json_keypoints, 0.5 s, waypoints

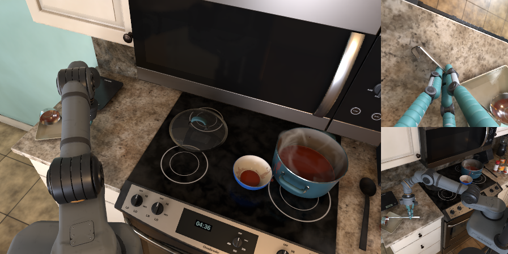R 615 234 20, -21 27 -94, -58 74 34, 9. Base. Camera -168 -200 971, 68 -2 -73, 1 -100 3
{"arm": {"points": [641.2, 201.5, 133.1, 623.8, 223.1, 15.5, 607.1, 244.3, 25.4]}, "base": [0.0, 0.0, 0.000]}

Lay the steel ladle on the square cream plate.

{"arm": {"points": [641.3, 201.5, 133.0, 634.6, 209.3, 9.0, 596.3, 257.9, 31.7]}, "base": [0.0, -0.1, 0.000]}
